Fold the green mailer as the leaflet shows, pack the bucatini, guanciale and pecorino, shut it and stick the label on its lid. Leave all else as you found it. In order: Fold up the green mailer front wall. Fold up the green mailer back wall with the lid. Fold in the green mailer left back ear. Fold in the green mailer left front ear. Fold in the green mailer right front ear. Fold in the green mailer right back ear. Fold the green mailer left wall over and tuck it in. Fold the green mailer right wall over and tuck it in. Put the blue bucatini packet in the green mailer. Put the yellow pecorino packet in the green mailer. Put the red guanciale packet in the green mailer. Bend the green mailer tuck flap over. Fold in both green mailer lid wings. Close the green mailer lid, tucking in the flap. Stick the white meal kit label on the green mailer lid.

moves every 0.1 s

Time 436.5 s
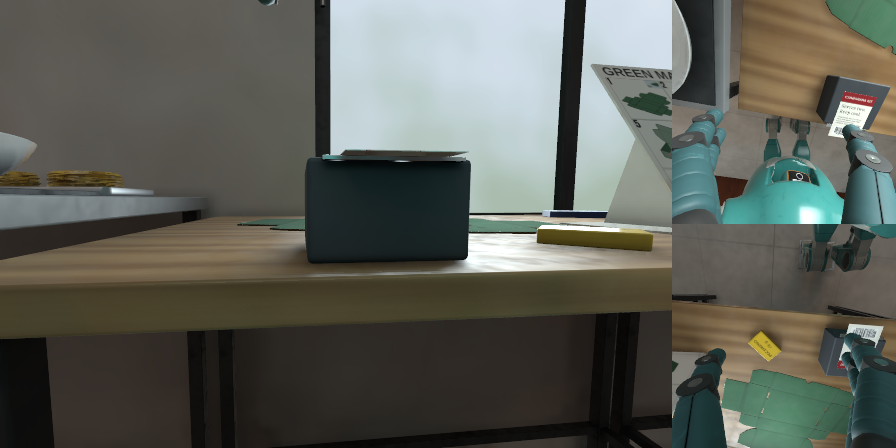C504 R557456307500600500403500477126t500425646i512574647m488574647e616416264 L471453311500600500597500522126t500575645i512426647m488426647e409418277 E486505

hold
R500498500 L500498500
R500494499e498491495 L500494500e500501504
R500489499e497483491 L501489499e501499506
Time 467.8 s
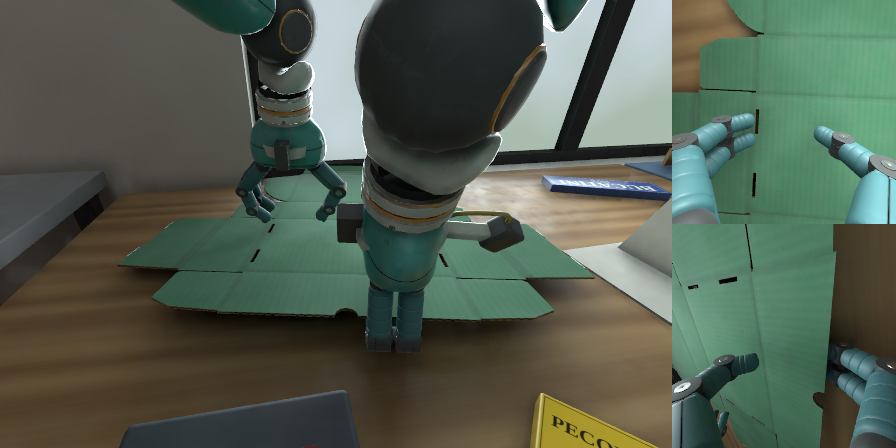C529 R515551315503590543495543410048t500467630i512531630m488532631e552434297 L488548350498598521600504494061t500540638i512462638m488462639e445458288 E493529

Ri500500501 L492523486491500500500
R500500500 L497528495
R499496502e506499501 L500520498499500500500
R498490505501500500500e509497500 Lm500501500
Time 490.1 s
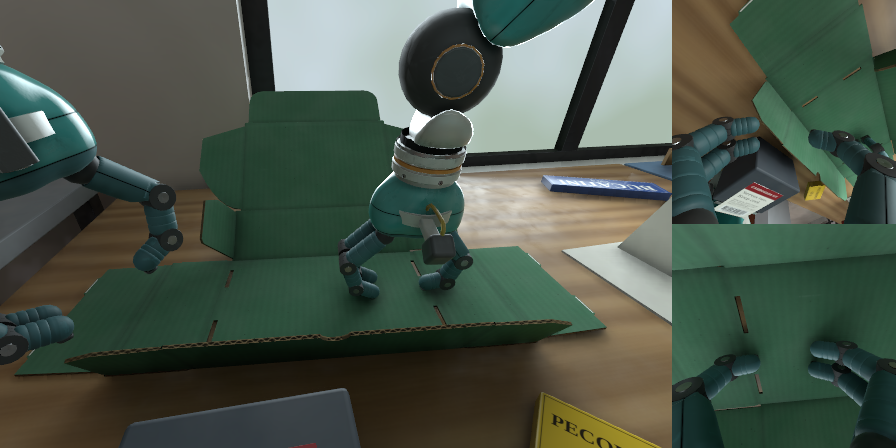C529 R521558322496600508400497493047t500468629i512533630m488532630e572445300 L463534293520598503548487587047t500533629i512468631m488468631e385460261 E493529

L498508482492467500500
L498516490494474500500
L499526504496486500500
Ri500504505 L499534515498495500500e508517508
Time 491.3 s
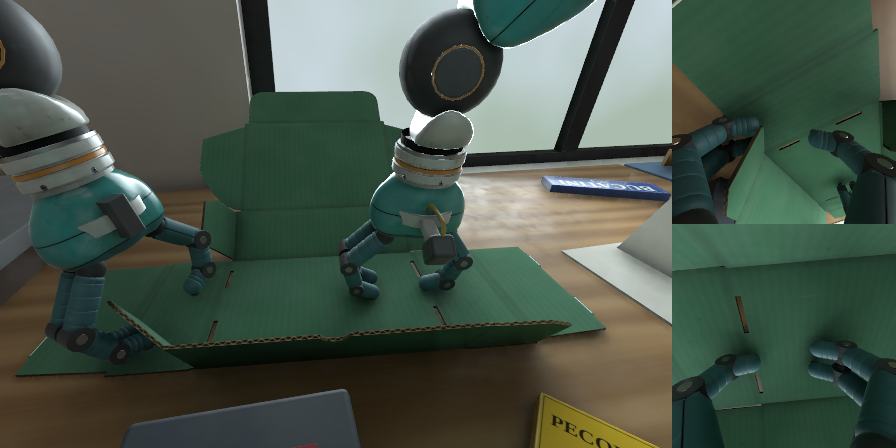C529 R521558322496600508400497493047t500468629i512533631m488532630e572445300 L464552309525597501550486586048t500533629i512468631m488467631e392473267 E493529

L523490514509531497500
L526492509509531497500m500502500e513498512
L528493505509531497500
Ri500502503 L529496500510530497500m500503499
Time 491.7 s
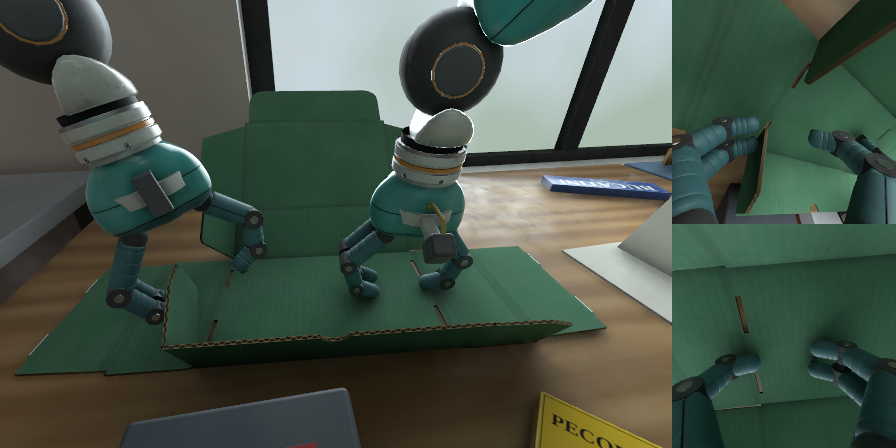C529 R521558322496600508400497493047t500468629i512533631m488532630e572445300 L475548313530595501582473551048t500533630i512468631m488467631e397472272 E493529

L529499495510530498500
Rt500497502 L528501490510530498500
L525504485511530498500m500503499
Ri500501503 L519506484509525498500
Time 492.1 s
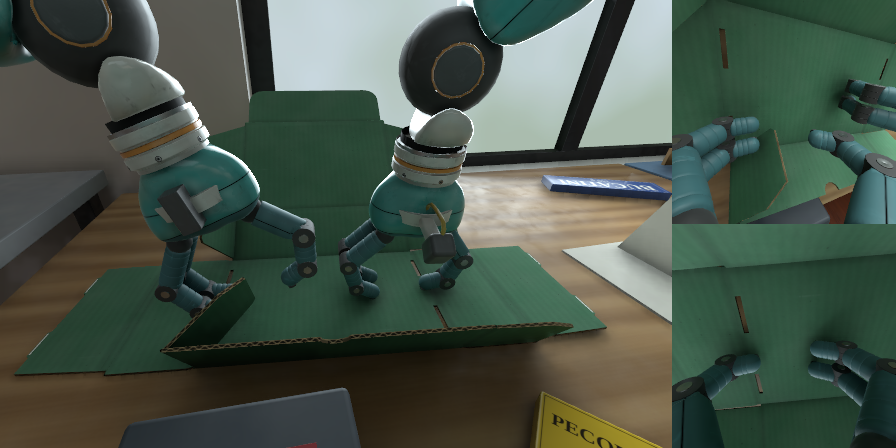C529 R521558322496600508400497493047t500468629i512533631m488532630e572445300 L487548308534594502594465504047t500533629i512468631m488468630e402474275 E493529

L500502499500501500500m500502500
L480497516490475501500
L468497520486462502500
Rt500498503 L464501513487460503500m500500501e486492491
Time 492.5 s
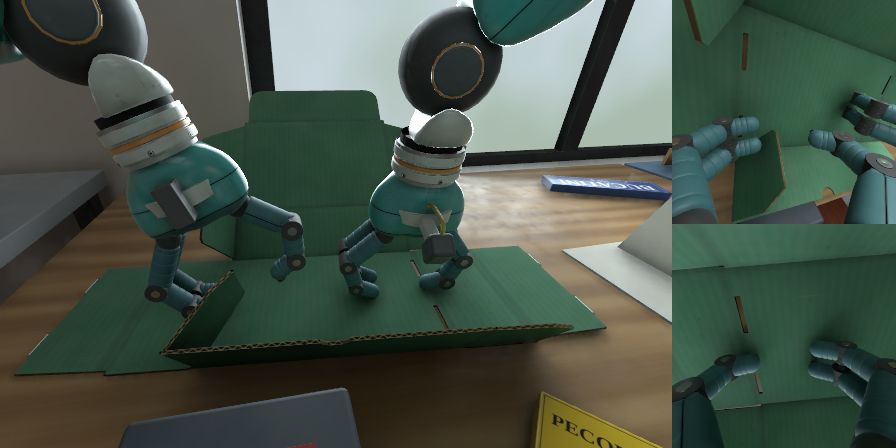C529 R521558322496600508400497493047t500468629i512533630m488532630e572445300 L481547312533594502590468529047t500533629i512468631m488470630e400474273 E493529

L464505504487461503500m500498501e484492489
L467507498488464503500
Ri500501504 L480507497493477503500
Ri500500504 L493503500m500499500
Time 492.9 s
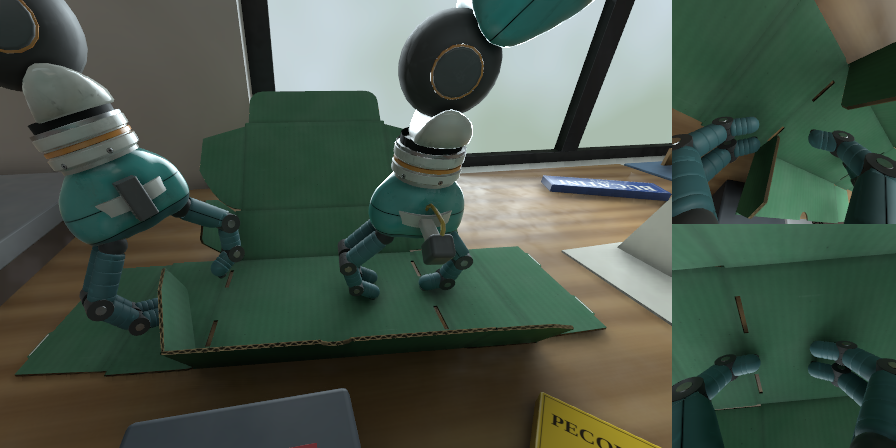C529 R521558322497600509400497493047t500468629i512533630m488532630e572445300 L468550312528596502566480573047t500533629i512468631m488468631e394472269 E493529

hold
hold
hold
R502491500i500500503 L500485501
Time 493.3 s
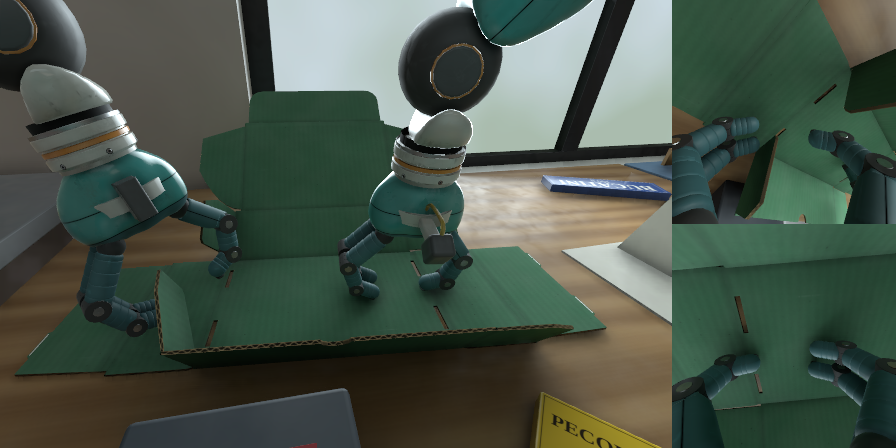C529 R521557322497600508400497493047t500468630i512533632m488532630e572445300 L468549312527596502565480573048t500533629i512468631m488468631e394472269 E493529

R502472500t500499502 L500469501
R499457500i500499500e509470490 L499464501500501500500
R501457497500501500500t500501498i500499497e509471489 L495471500500505502500
R504466492498509501500 L486484503501516506500
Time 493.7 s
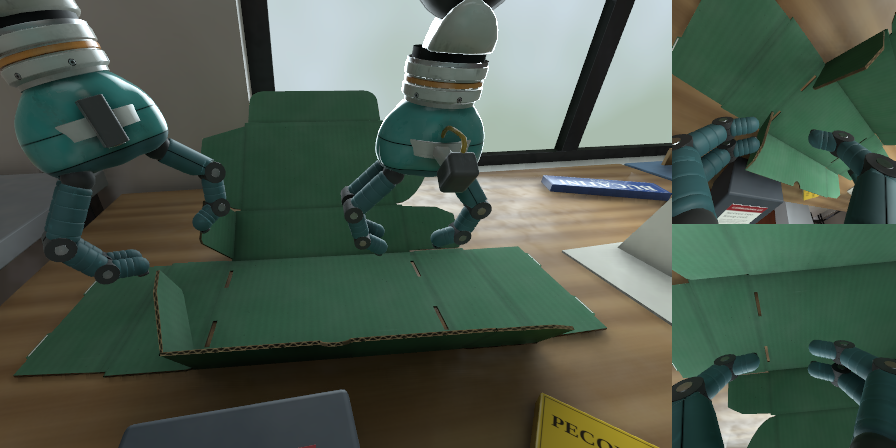C529 R522540322497600509400497496047t500467630i512532632m488532630e576434297 L466535312525597501570481569048t500533629i512468631m488468631e392464268 E493529

R509478487496518502500 L479496506502527509500
R515490480495529503500 L475502508503531511500
R519499473494536505500 L474503507503532512500
R520502470493539505500e529499490 L474503507503532512500
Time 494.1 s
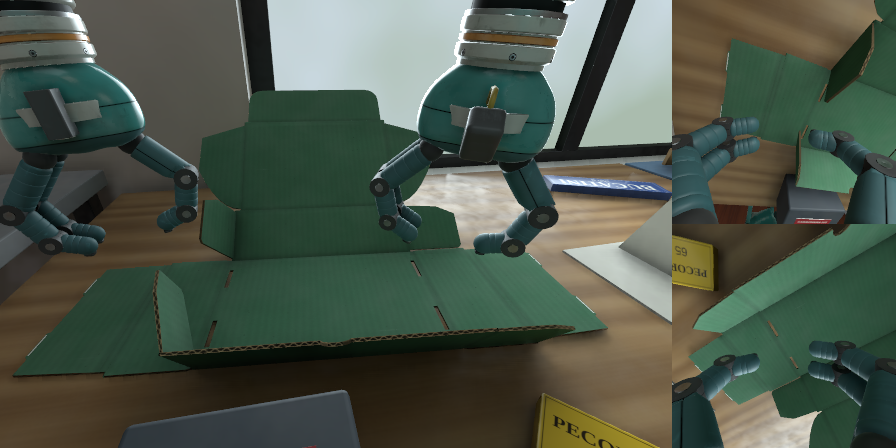C529 R529536311493600503409493541047t500467630i512532631m488532630e585428292 L454535316508600498596493528048t500533629i512468631m488468631e393462269 E493529

R521503470492540505500e533503489 L475503506503530511500
R521503470492540506500e537508487 L484503504502519507500
R521503470493540505500e539509485
R521502471493540505500e541511481
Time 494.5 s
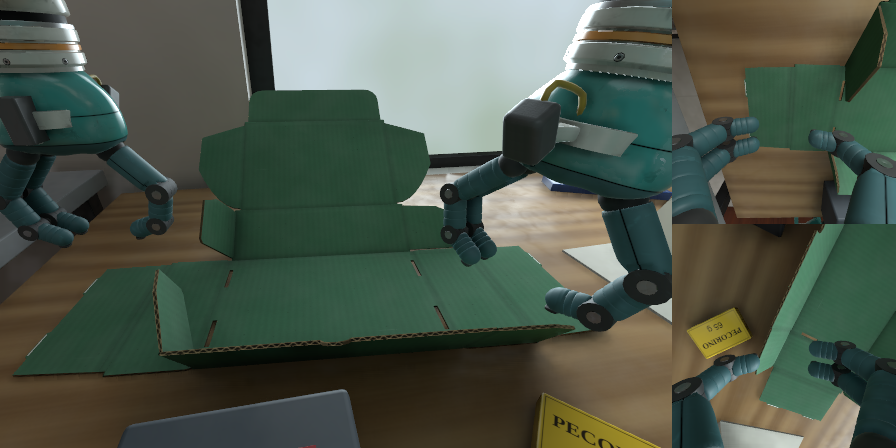C529 R538536298486599500450493586047t500467630i512532631m488532630e600430286 L448536317499600500600501505048t500533629i512468631m488468631e393460269 E493529

R520502472493537505500e538510479
R512502483496523503500
R503502494498508501500
hold
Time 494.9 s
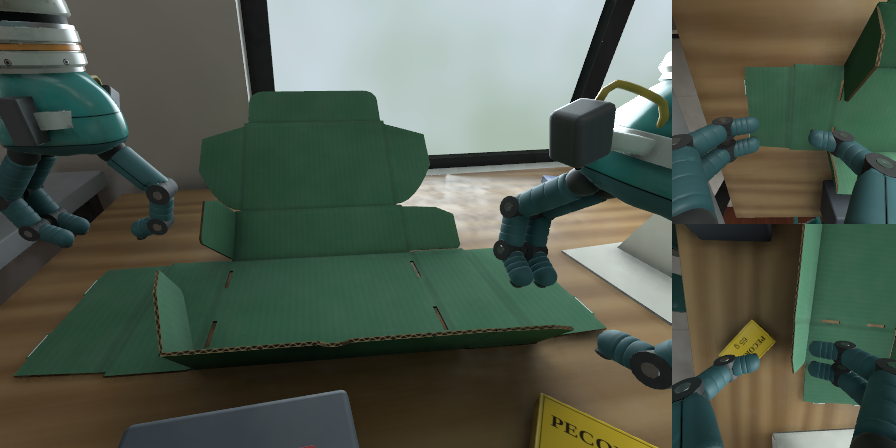C529 R542537292481598499477496597047t500467630i512532631m488532630e611433280 L448536317499600500600501506048t500533629i512468631m488468631e394460269 E493529

hold
hold
hold
L500501499
L500501498
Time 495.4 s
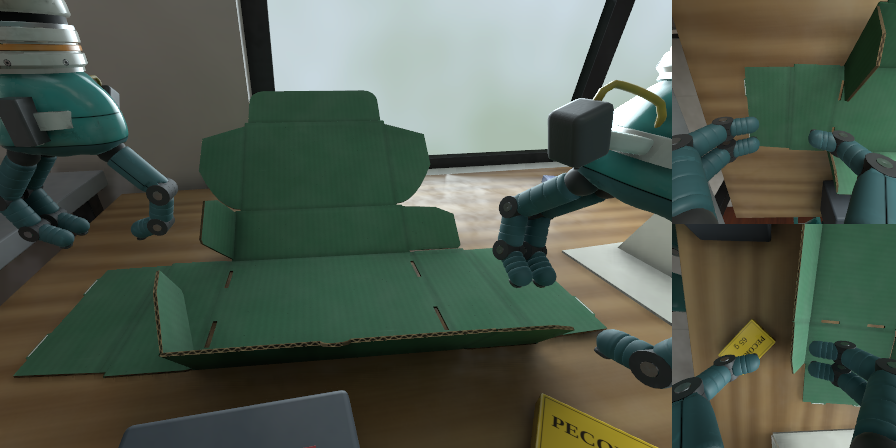C529 R542537292481598499476496597047t500467630i512532631m488532630e611433280 L449536317499600500600501506048t500533629i512468631m488468631e394460269 E493529

hold
hold
hold
L502513497
L503526494500499500500
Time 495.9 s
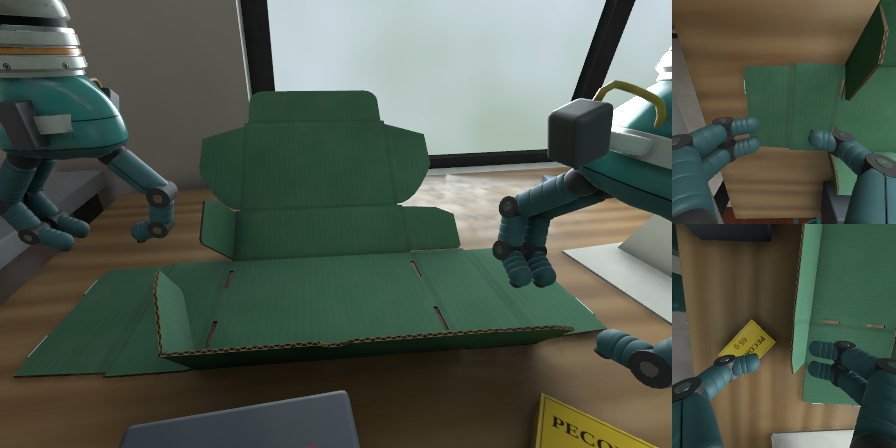C529 R542537292481598499476496597047t500467630i512532631m488532630e610433280 L449538316499600500600501506048t500533629i512468631m488468631e393461269 E493529

L502534495
L500536498
L500538500
L500535500
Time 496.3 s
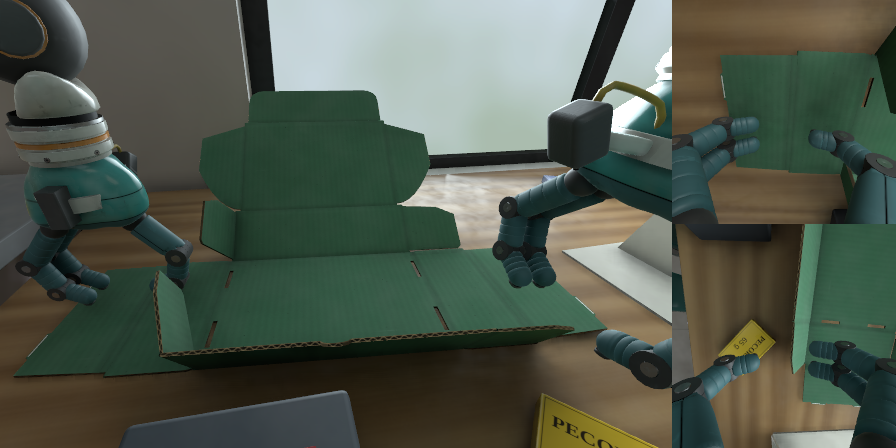C529 R542537292481598499476496597047t500467630i512532631m488532630e610433280 L449554315500600500600500507048t500533629i512468631m488468631e395470270 E493529

L500522500e504509502
L499508500500499500500
L496508502
L493508505499498500500
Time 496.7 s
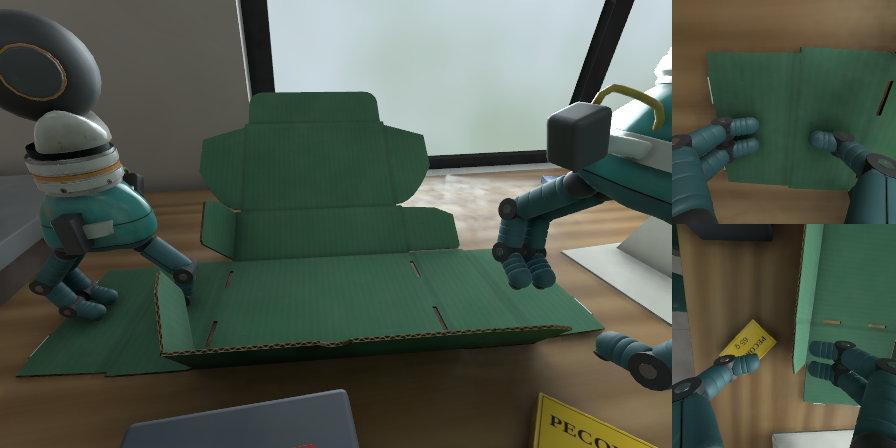C529 R542537292481598499476496597047t500467630i512532631m488532630e610434281 L449558315500600500600500507048t500533628i512468629m488468629e396472271 E493529

L490507507500497500500t500500502
L489507507500497500500t500501502i500498502m500499502
L491507505t500501503
Li500496503m500497503
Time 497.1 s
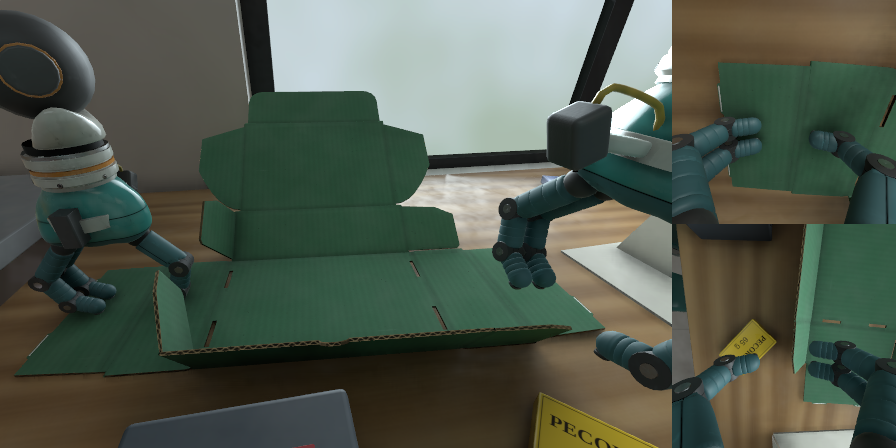C529 R542537292481598499476496597047t500467630i512532631m488532630e610434281 L447558318500600500599500510045t500533628i512471629m488471629e395472270 E493529

L495507501500499501500m500496503
Li500495503m500495503
hold
Lt500501503i500494503m500494503
hold
R499499502 Li500493503m500493503
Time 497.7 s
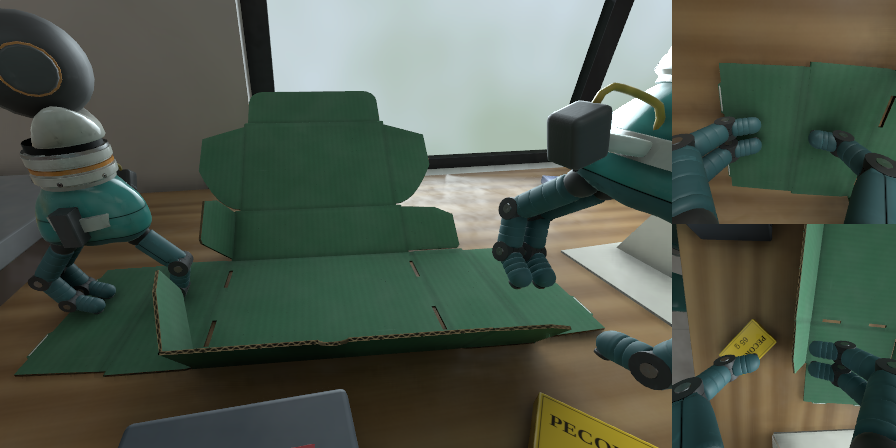C529 R542537292481598499476496597047t500467630i512532631m488532630e610434281 L447557318500600501599500511046t500533629i512470630m488470630e395472270 E493529

R499499503 Li500493503m500493503
Lt500501503m500493504
Li500493503m500493504
hold
Lm500493503
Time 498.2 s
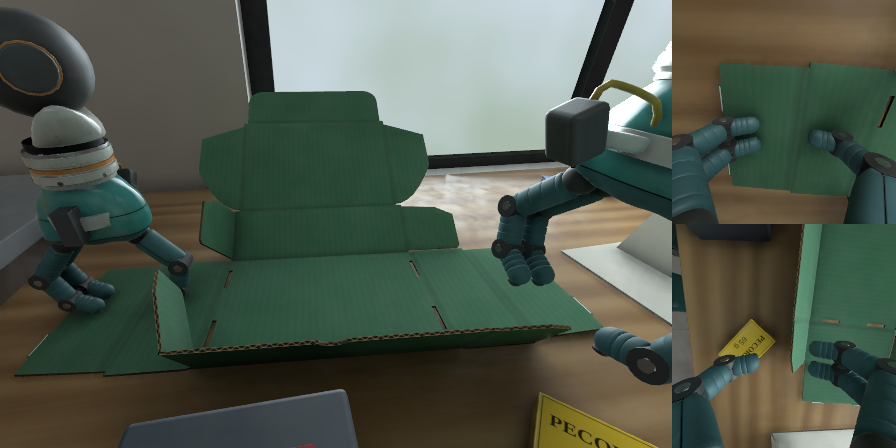C529 R542537292481598499476496597047t500467630i512532631m488532630e610434280 L447557318500600501599500511046t500532630i512468631m488469631e395472270 E493529

R489500500500500499500 L494506500t500502502m500492503
R468500499500501497500 L494499501i500494503
R453501499500501496500 L495495501t500502502
R448501498500501496500e442497528 L497493501t500501501
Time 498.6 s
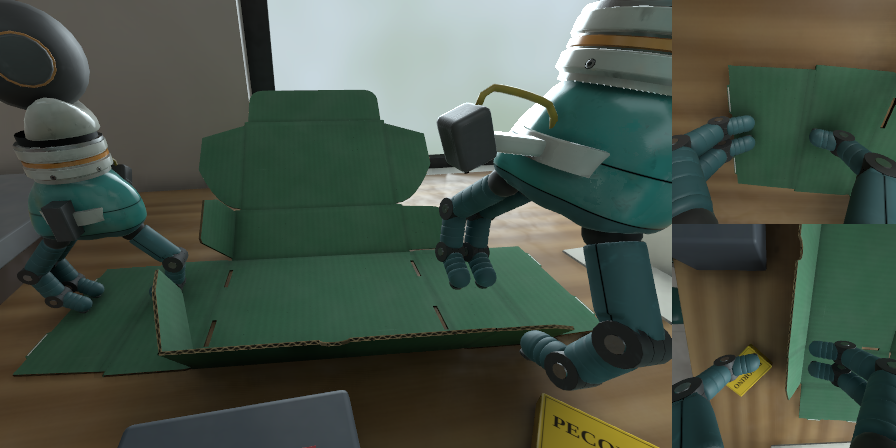C529 R527537292486599499477497597047t500467630i512532631m488532630e598433288 L446556318499600500599501511055t500534632i512463633m488462633e395471270 E493529

R451502498500501496500e443498523 L500492500t500499499i500503500m500503500
R458506500500501497500e449504517 Lt500496498i500507499m500507499
R469516505500501498500 Lt500493497i500509498m500510498
R484526514 Lt500493497i500508498m500508498
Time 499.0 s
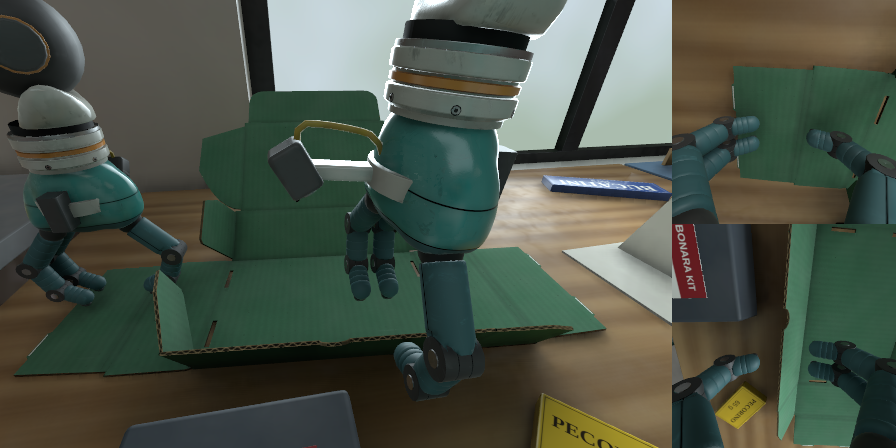C529 R511542293490600500478498598047t500467630i512532631m488532630e576435297 L446554318500600500599500511044t500530630i512469632m488469632e395470270 E493529

R496535519
R500537520 Li500504497m500504497
R499529518 Lt500506502i500497499m500497499
R498514514 Lt500507502i500495500
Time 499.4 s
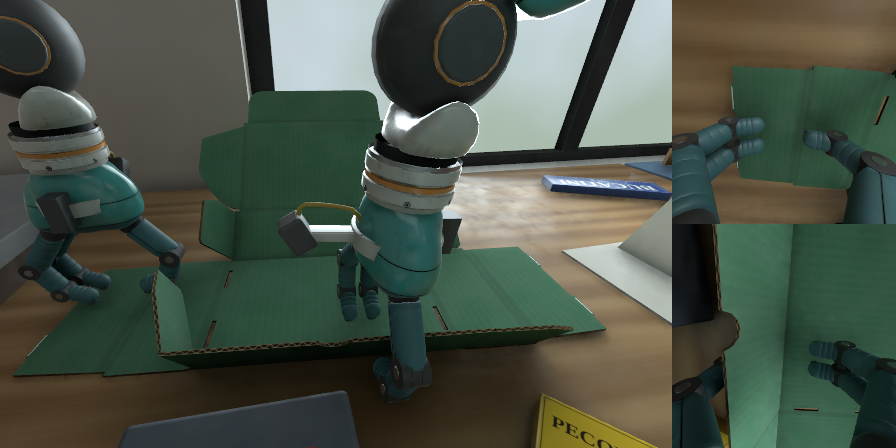C529 R510555301490600499478498598047t500467630i512532631m488532630e572447300 L446554318500600500599500511040t500529629i512472630m488472630e395470270 E493529

R497502512 Lt500506501
R497498511e496498500
R497499510t500499501 Li500499500
R497499511t500499500
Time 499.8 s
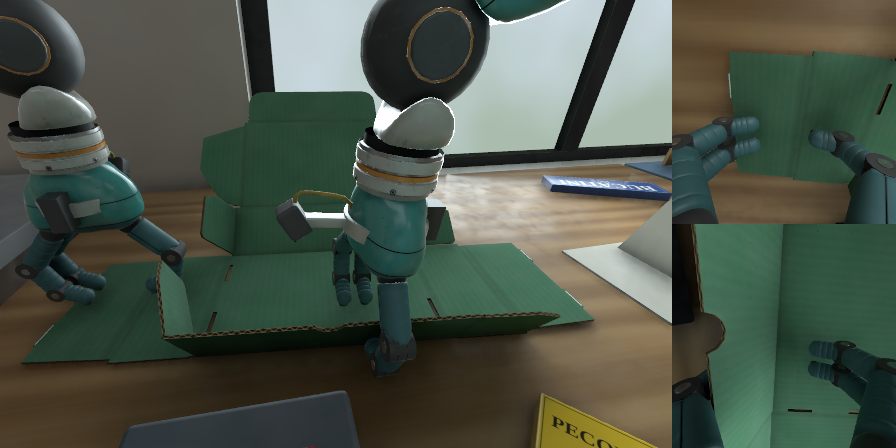C529 R509555306490599500478498598048t500467630i512532631m488532630e571447300 L446554318500600500599500511047t500533629i512468631m488469630e395470270 E493529

R504499507500499500500
R517500500
R530502495500499501500t500501500 L503500500
R537502498500498502500 L507500500
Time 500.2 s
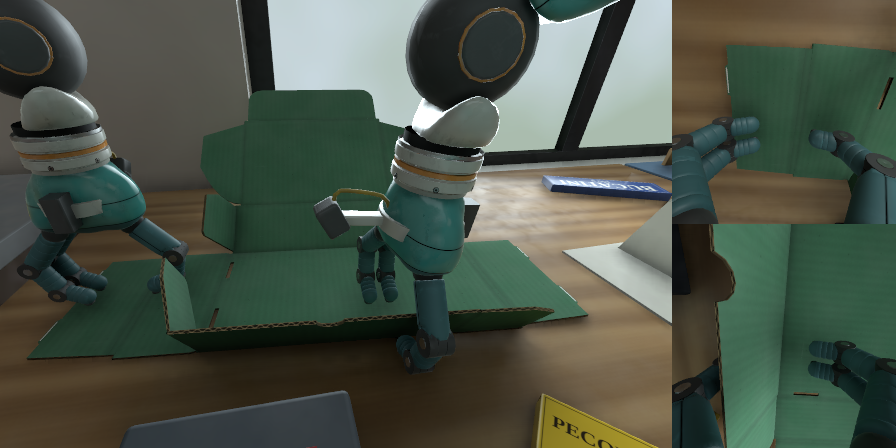C529 R518555306489599500477498597048t500466630i512532631m488532630e578447299 L447554318500600500599500511048t500533629i512468631m488469630e395470270 E493529

R540502501500497502500e535496491 L508500501
R540503502500497502500e534496489
R539503502500497502500 L501505500
R539501502500497501500 L500512500
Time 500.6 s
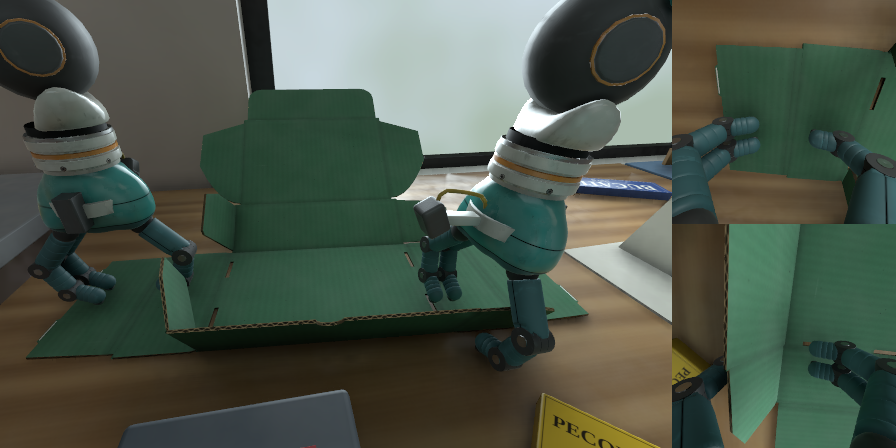C529 R535555307486599499472497596047t500467630i512532631m488532630e594445294 L449555318500600500599500511048t500533629i512468631m488469630e396470271 E493529

R532502500499498501500 L500517499
R516501500 L500510500500501500500
R504501501
hold
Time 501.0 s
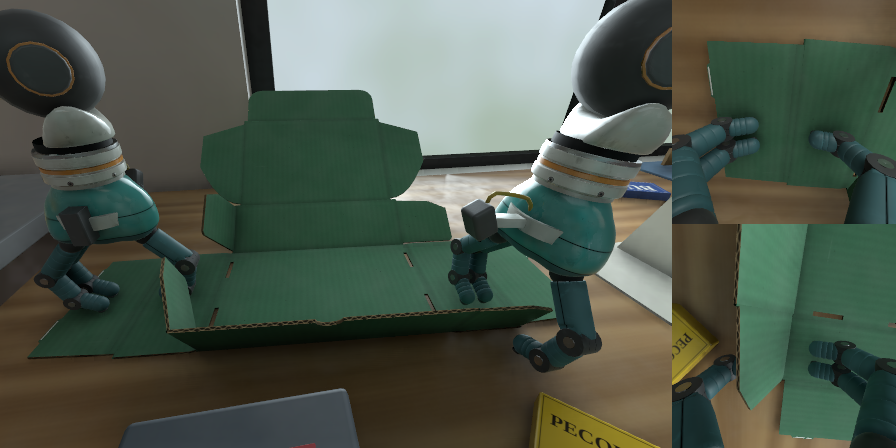C529 R542556307485599498471497596047t500467630i512532631m488532630e601446291 L449557318499600500599500511048t500533628i512468630m488468629e397472271 E493529

hold
R499502501500502501500 Lt500500502m500499502
R498503504500502502500
R498501514501497503500 Li500501502
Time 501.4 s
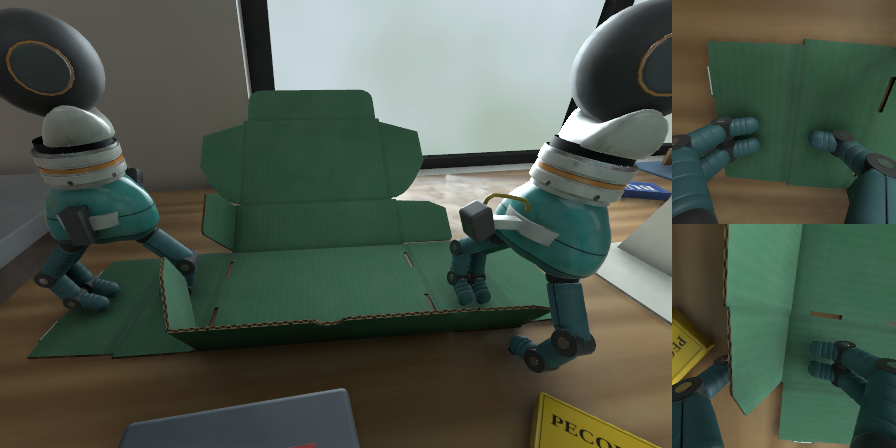C529 R541557308483599498472497596047t500467630i512532631m488532630e601447291 L449557318499600500599500511048t500533629i512467630m488468630e397472271 E493529

R497498524502489504500 Lt500501502
R492494526504479504500e498504502 Li500501502m500499502
R486490523506471504500e495503503 Lt500501503
R479487519508467505500e494503504
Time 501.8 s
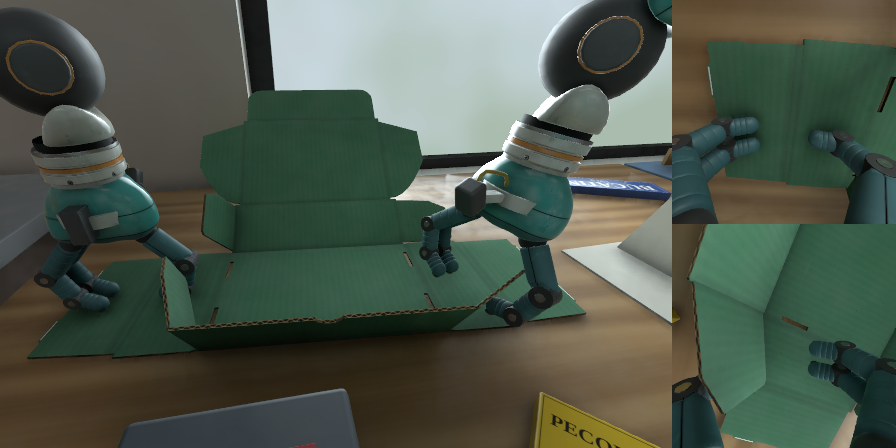C529 R537554318477597498442488580048t500466630i512532631m488532630e601449292 L449557318499600501599500511047t500532629i512468630m488468630e397472271 E493529

R474487514508466505500 Lm500499503
R471489507509467505500 Lt500502502m500499502
R469491502510467505500t500501499
R468495496510467505500e487504506 Lt500502502m500499502
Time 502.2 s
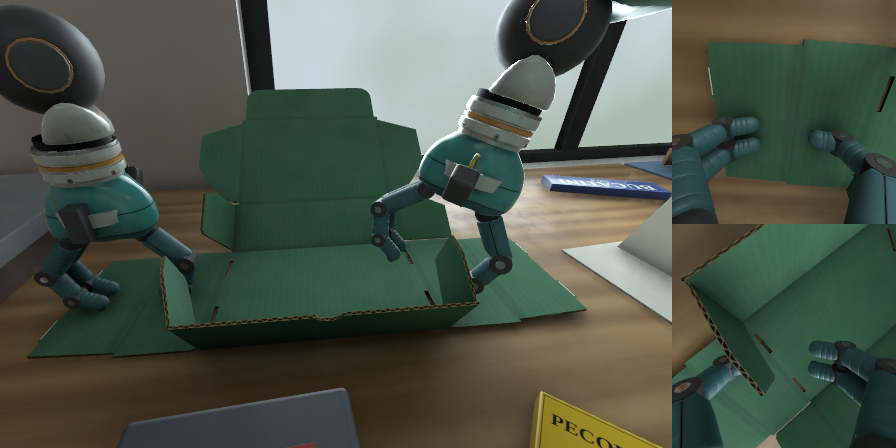C529 R524549320471596498412474539048t500466630i512532631m488532630e597451294 L449557318499600500599500511047t500532629i512468631m488468631e396472271 E493529

R468498490510467504500e486503506
R471501483510468504500e488504506 Lt500502502
R476506477510469504500e490505505
R481509475509473503500
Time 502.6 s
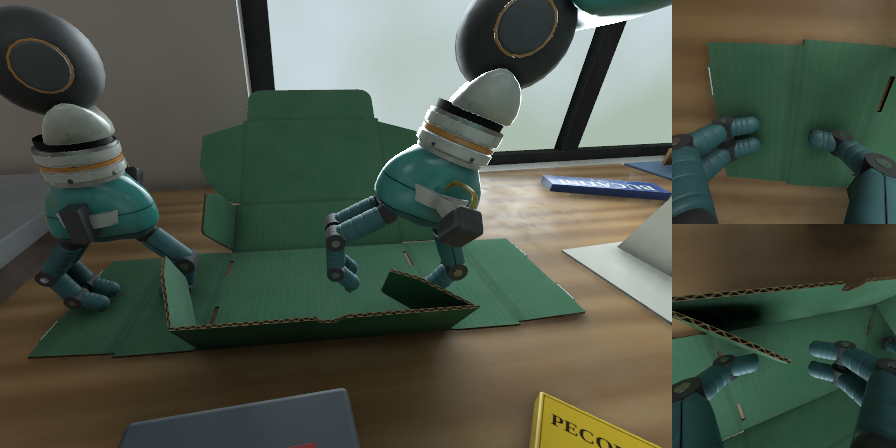C529 R512550312467594497406466489048t500467629i512532631m488532630e592453297 L449557318499600500599501511047t500533629i512468631m488468631e397472271 E493529

R487508478507481503500 Lt500503502
R499502499500500501500 Lm500498502
R512493522494518498500
R519492526491525497500
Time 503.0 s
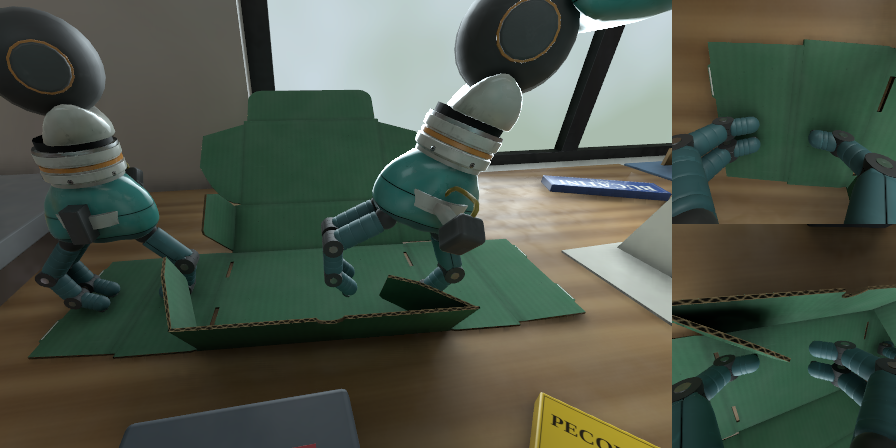C529 R513550314467594498406467496047t500467629i512532631m488532630e592454297 L449557318499600500599501511047t500533629i512468631m488469631e397472271 E493529

R521496519491526497500
R522498517491526497500e508494496
R523499515491526496500 Lm500497502
R529503511490531495500
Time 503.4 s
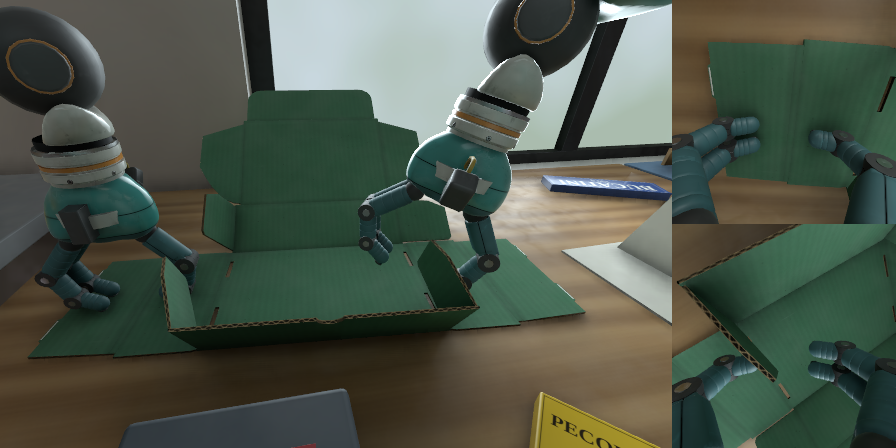C529 R523549320471596497411474539047t500467629i512532631m488532630e596451295 L449557318499600500599500511047t500533629i512468631m488469631e397472271 E493529

R532504506490534495500
R521487502494522497500e511485492 Li500500501
R507468501e508477491 Lt500502502
R501464502500497499500 Lm500497502
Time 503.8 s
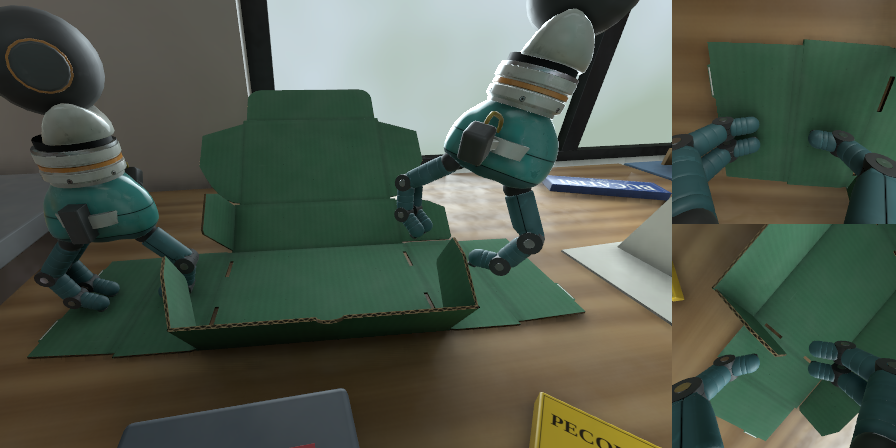C529 R531541321474596498424481562047t500467629i512532631m488532630e601445291 L449557318499600501599500511047t500533629i512468631m488468631e397472271 E493529

R502471505501490499500
R506485511503478499500 Lm500496502
R509495517506467498500
R510501518506463498500e496509505 Lt500502502
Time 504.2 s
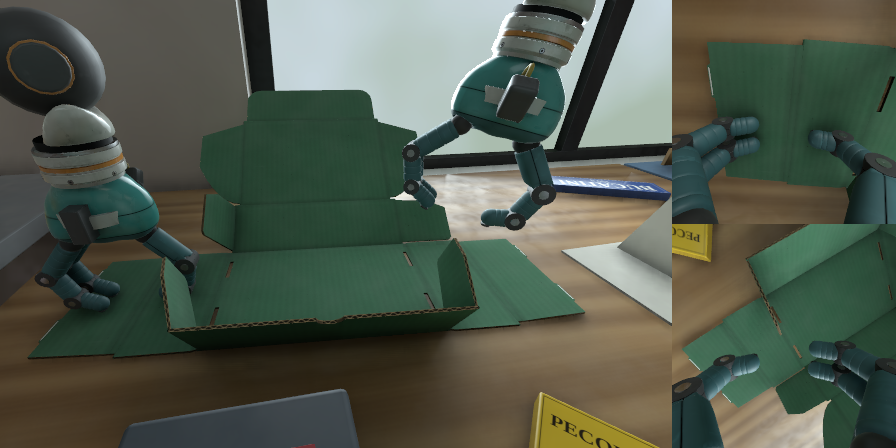C529 R534535326478597495406480529047t500467629i512532631m488532630e602445290 L449557318499600500599501511047t500532629i512468631m488468631e397472271 E493529

R510503518506462498500e494508505 Lt500502502
R510504519507461498500e494509505
R511504519507461498500e494509505
R511505518506461498500e494509505
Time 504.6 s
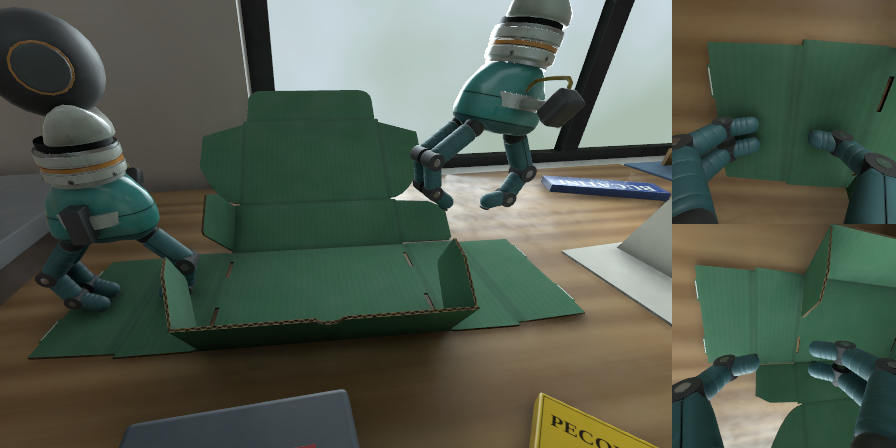C529 R539537334484598492406483470047t500467629i512532631m488532630e600449292 L449557318499600501599500511047t500532629i512468631m488468631e397472271 E493529

R510503517506464498500e495507504 Lt500501502
R505502511504478499500
hold
hold
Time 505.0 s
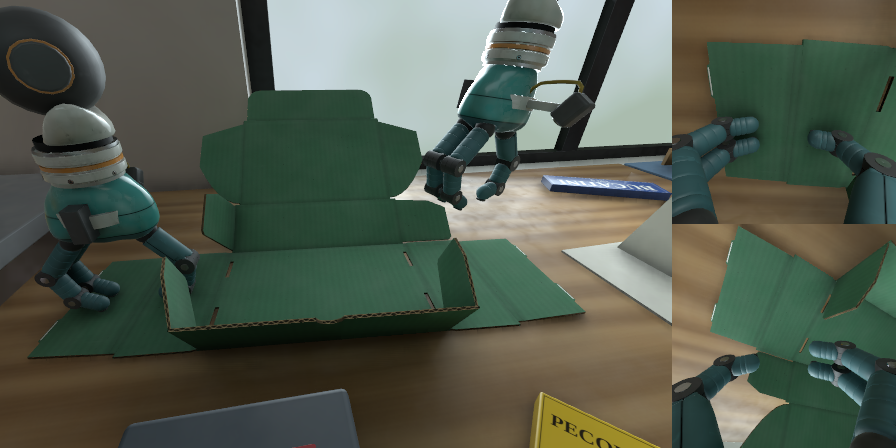C529 R542537337487599492417485445047t500467629i512532631m488532630e598451293 L449557318499600501599500511047t500532630i512468631m488468631e397472271 E493529

R500500501500500500500
hold
Li500501500
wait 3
R500501500
hold
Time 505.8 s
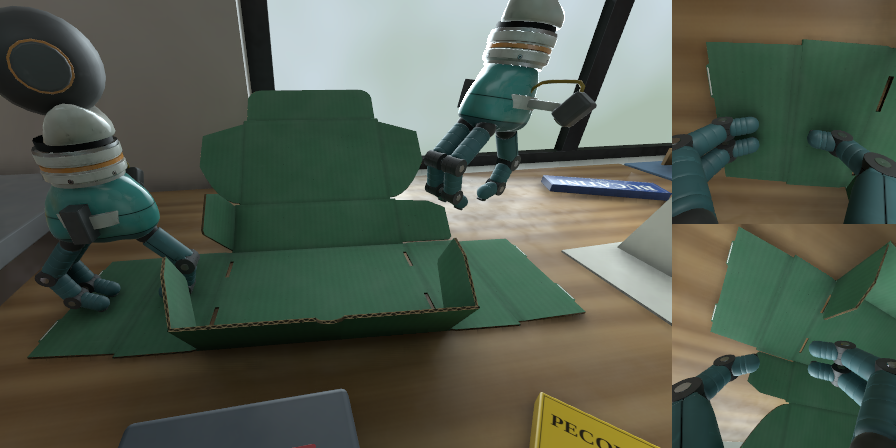C529 R542537337487599492418485445047t500467629i512532631m488532630e599451293 L449557318500600500599500511047t500532630i512468631m488468631e397472271 E493529

hold
Lt500502502
hold
R502502505502491499500
R506503512504476499500
R510504517506465499500
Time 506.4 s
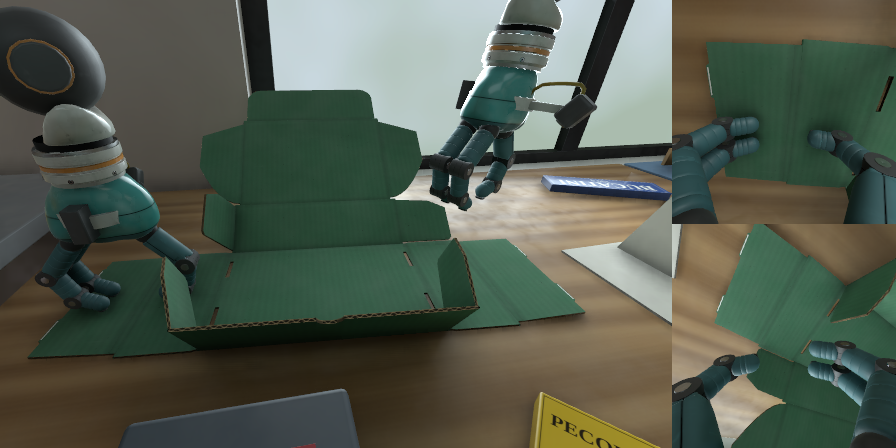C529 R543538339489599493428488432047t500467629i512532631m488532630e598452294 L449557318500600500599500511047t500532629i512468631m488468630e397472271 E493529

R511504519506462498500e495505503
R511507519507461498500e493505504
R509510520507461498500e495508503
R507518518505470498500
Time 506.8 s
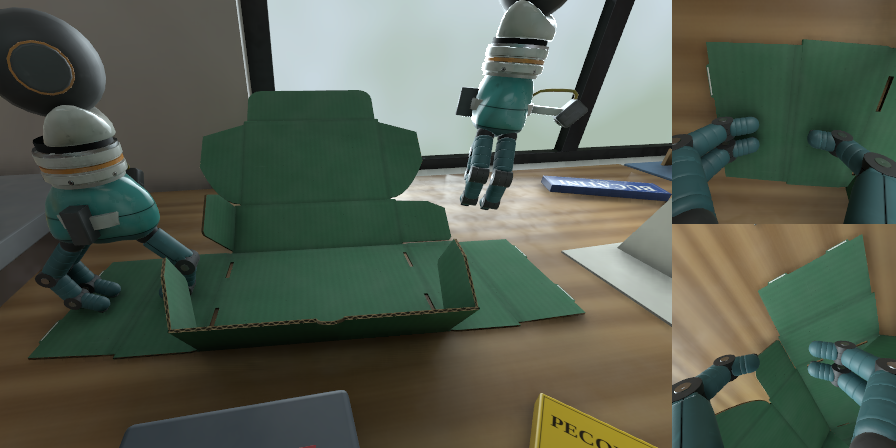C529 R548540348494600498478497403047t500467629i512532631m488532630e596455295 L449557318500600500599500511047t500532629i512468631m488468630e397472271 E493529

R503528516502485499500 Lm500497502
R497531515501495500500
R491533512
R481527508
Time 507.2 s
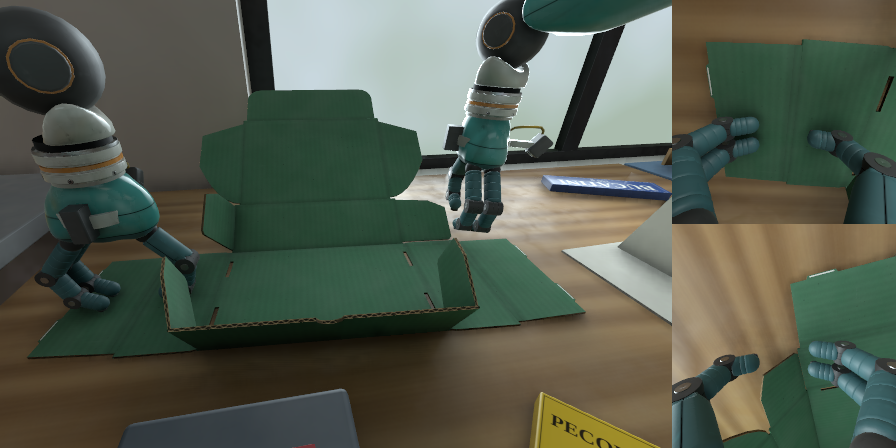C529 R547553354495600499492499400047t500467629i512532631m488532630e590465298 L449557318500600500599500511047t500532629i512468631m488468630e397472271 E493529

R469515502e475509507
R472505491500503501500
R489501475500508504500
R499498466498517507500
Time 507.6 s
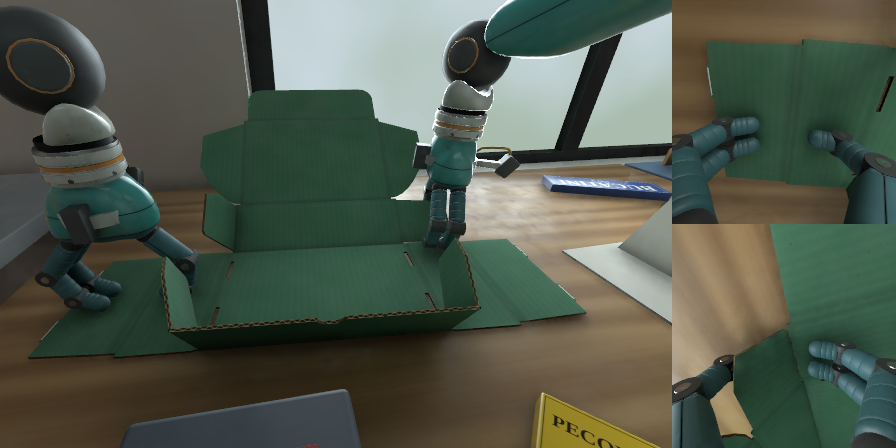C529 R538557349493600500487499401047t500467629i512532631m488532630e587466299 L449557318500600500599500511047t500532629i512468630m488468630e397472271 E493529

R495490468496527508500 Lt500502502m500497502
R486484475494532508500t500500501e517484493 Li500500501
R479481484492533508500e507485497 Lm500498502
R474482491491533507500
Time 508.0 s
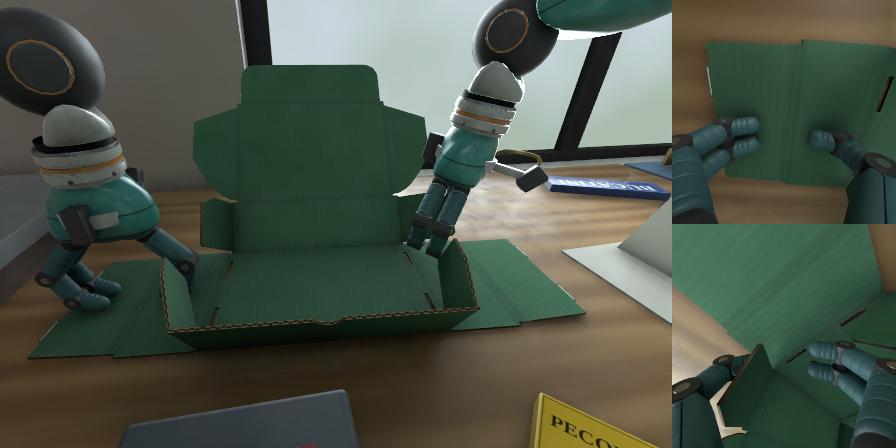C529 R532551338480598499445488417048t500466630i512532631m488532630e595460296 L449557318500600500599500511047t500532629i512468630m488468630e397472271 E493529

R470486495491533507500
R467489501490533507500
R467495505489533505500e482500507
R469501509489533504500t500501499e476503508
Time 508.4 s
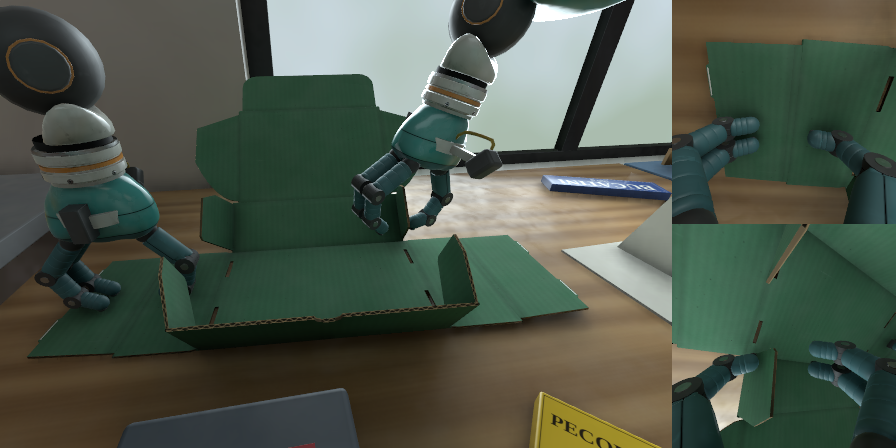C529 R519546337470595497414472457048t500466630i512532631m488532630e590459298 L449557318500600501599500511047t500532629i512468630m488468630e396472271 E493529

R470507514489533503500e474508508
R474512517490529502500e473513508
R480518518491524501500t500501499e474518507 Li500499501
R492509510496511501500e488509502
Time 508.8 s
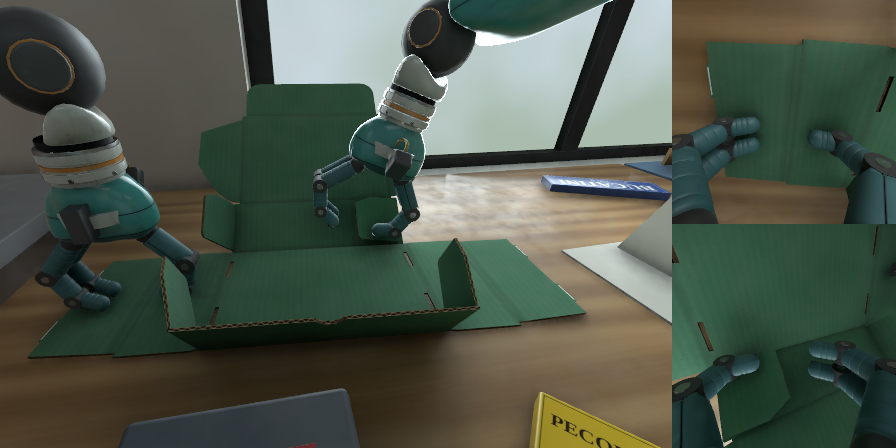C529 R507550344466594497406466502048t500467629i512532631m488532630e579464301 L449557318500600501599500511047t500532629i512468631m488468630e397472271 E493529

R508494493504491500500e511492497
R519486485509477499500e525484494
R524491486509474498500
R524496490509474498500t500500501 Lm500498503
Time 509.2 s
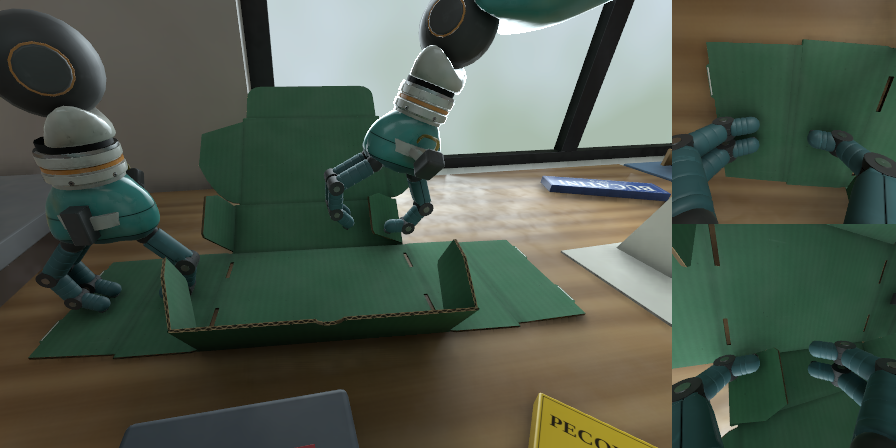C529 R514547339468595497408468476047t500467629i512532631m488532630e586460299 L449557318500600501599500511047t500532629i512468631m488468630e397472271 E493529

R523497492509474498500
R526501494509471496500
R532508498510466493500e513498495 Li500498501
R528510501508471494500e509499497
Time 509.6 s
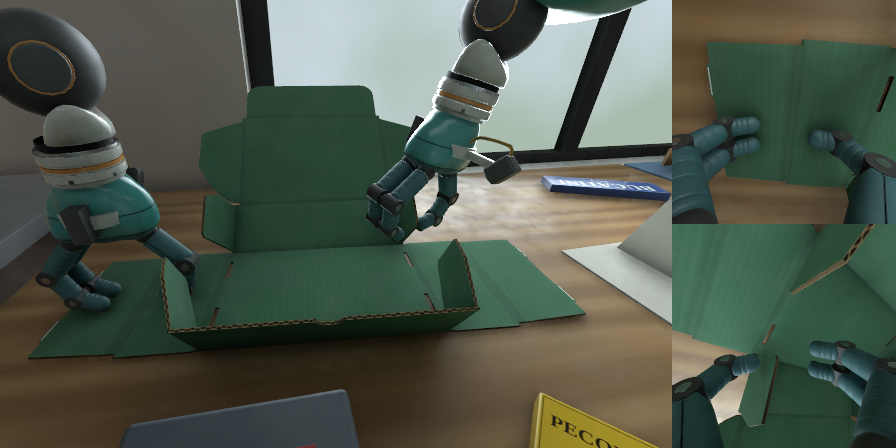C529 R526548336475597498428480434047t500467630i512532631m488532630e594459296 L449557318500600500599500511047t500532629i512469631m488468631e397472271 E493529

R513505502504486497500
hold
Lm500498502
R500500501499500500500
